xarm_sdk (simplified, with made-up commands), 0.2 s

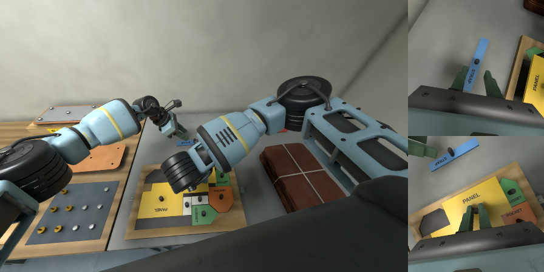R 424 -47 71, 43 -20 -88, -40 -92 1, 13. L 619 -40 70, 0 -57 -82, -100 0 0, 38. Base. Head -14 48. Camera 177 -18 541, 65 -16 -74, -24 -97 0
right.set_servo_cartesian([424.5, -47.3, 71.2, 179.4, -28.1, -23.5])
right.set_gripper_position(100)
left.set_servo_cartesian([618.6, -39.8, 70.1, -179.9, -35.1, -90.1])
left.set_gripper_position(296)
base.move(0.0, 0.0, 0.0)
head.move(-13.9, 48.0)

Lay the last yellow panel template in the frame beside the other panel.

right.set_servo_cartesian([424.2, -45.5, 52.5, 179.6, -28.0, -23.4])
right.set_gripper_position(0)
left.set_servo_cartesian([618.5, -40.4, 70.4, -179.9, -35.1, -90.2])
base.move(0.1, 0.0, 0.0)
head.move(-13.9, 47.9)
